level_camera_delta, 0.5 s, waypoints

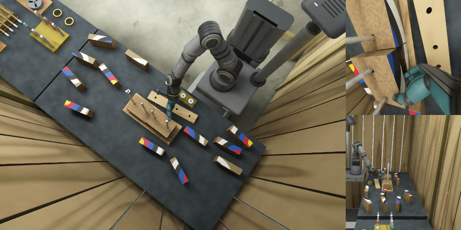R -15 1196 207, -7 1 -100, -2 100 1, 28, tips 11 17 105, 18 57 105, 3 58 105. Base. Camera 1296, 0 98 19, 100 0 0

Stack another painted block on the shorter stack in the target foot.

R507503507500500500502t500499500i500501500m500502500 B500500500
